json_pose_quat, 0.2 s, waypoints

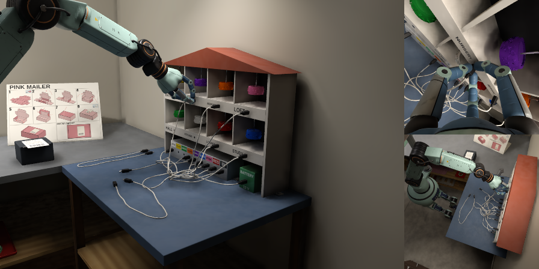R 717 90 266, 77 -1 -64, 32 -86 39, 9, tips 0 -7 146, 12 7 146, -12 11 146. Base. Camera -17 -975 454, 58 78 -24, 80 -59 1
{"arm": {"position": [0.717, 0.090, 0.266], "rotation": [0.112, 0.876, 0.235, 0.407], "gripper": 0.009, "thumb": [0.000, -0.007, 0.146], "index": [0.012, 0.007, 0.146], "middle": [-0.012, 0.011, 0.146]}, "base": [0.000, 0.000, 0.000]}

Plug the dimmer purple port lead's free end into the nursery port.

{"arm": {"position": [0.724, 0.091, 0.265], "rotation": [0.101, 0.869, 0.255, 0.412], "gripper": 0.000, "thumb": [0.000, 0.006, 0.138], "index": [0.016, 0.009, 0.148], "middle": [0.004, -0.006, 0.134]}}
